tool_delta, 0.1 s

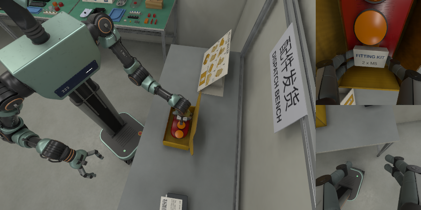R -400 865 116, 47 87 -18, -35 0 -94, 72, tips 0 -45 145, 12 44 147, -12 44 147. L 82 1012 447, 6 98 17, -97 2 24, 65, tips 0 45 145, 12 -37 147, -12 -37 146. Base. Camera 1076, -8 88 47, 100 9 0

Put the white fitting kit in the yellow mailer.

R500500500500500500501t500500500i500500500m500500500 L500500502500500500485t500492499i500507499m500506499 B500500500
